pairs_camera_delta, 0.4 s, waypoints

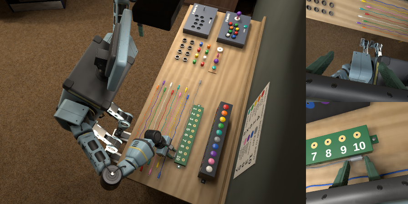R 114 302 1410, 55 57 60, -36 82 -45, 36. L -38 -397 1264, 1 49 87, -36 81 -46, 110. Base. Camera 1396, -1 -49 -87

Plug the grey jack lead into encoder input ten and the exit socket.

R: position x=+2 y=+1 z=+2 rotation rx=+0.0 ry=-0.1 rz=-0.3 | base forward=+0 left=+0 turn_left=+0.0
